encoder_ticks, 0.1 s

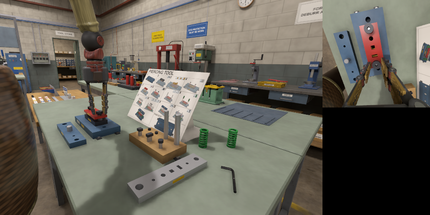R joints -10 16 47 99 0 18 125, 480 82 979, 1 0 -100, 91 -42 1, 33. Torso joints 428. Base. Camera 57 -518 1178, 81 53 -26, 55 -83 2
1931,2236,2577,3173,2048,2247,3468,33,428,0,0,2048

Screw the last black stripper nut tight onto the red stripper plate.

1932,2237,2577,3171,2053,2249,3150,33,428,0,0,2048
